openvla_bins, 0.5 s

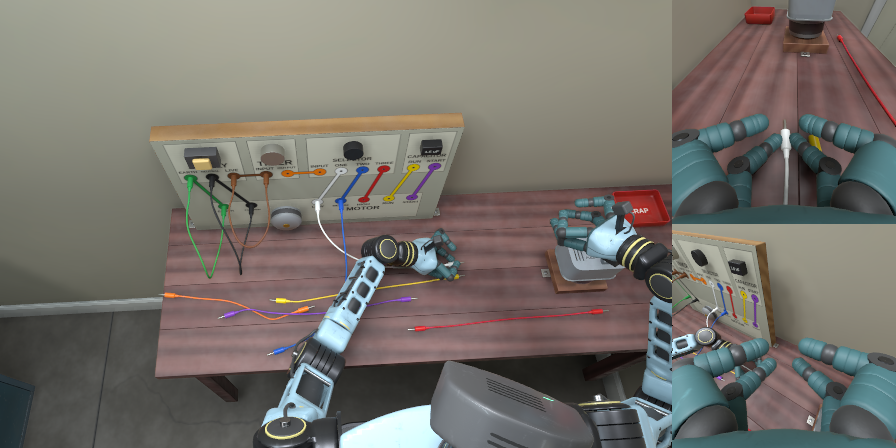R 433 -23 977, -50 -48 72, 84 -49 25, 25, tips 19 -21 109, 19 21 110, -19 17 131, -19 -17 131. L 295 88 1269, 88 12 45, 11 88 -46, 25, tips 19 20 109, 19 -21 109, -19 -9 131, -19 13 133. Base. Camera 1996, 0 -46 -89

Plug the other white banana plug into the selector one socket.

128 128 128 128 128 128 57 128 128 128 128 128 128 128 128 128 128 128 128 97 94 77 127 100 81 58 128 128 128 128 128 128 128 128 128 128 128 128 128 128 128
